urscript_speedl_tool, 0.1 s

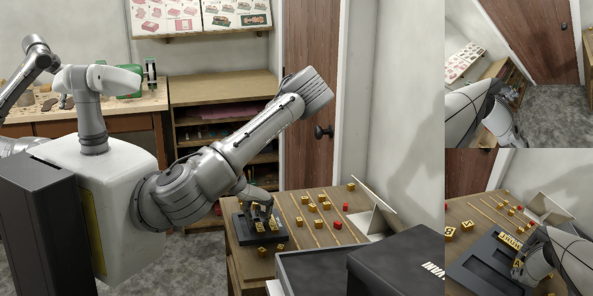R 70 774 1236, 0 100 0, 99 0 12, 7, tips 16 35 134, 17 67 136, 7 48 67, -11 46 60. L -528 486 1618, 0 100 0, -64 0 -77, 104, tips 9 10 133, 25 -112 135, 6 -113 135, -11 -113 131. Camera 823, -2 39 92, 100 5 0

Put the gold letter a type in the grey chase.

speedl(in_tool([0.000, 0.000, 0.000, 0.00, 0.00, 0.00]), a=5) # right
rq_move(255) # right
set_thumb([-0.010, -0.100, 0.039]) # right
set_index([-0.020, 0.110, 0.050]) # right
set_middle([0.000, 0.000, 0.000]) # right
set_ring([0.000, 0.000, 0.000]) # right
speedl(in_tool([0.000, 0.001, 0.000, 0.00, 0.00, 0.00]), a=5) # left
rq_move(0) # left
set_thumb([0.000, 0.000, 0.000]) # left
set_index([0.000, 0.000, 0.000]) # left
set_middle([0.000, 0.000, 0.000]) # left
set_ring([0.000, 0.000, 0.000]) # left
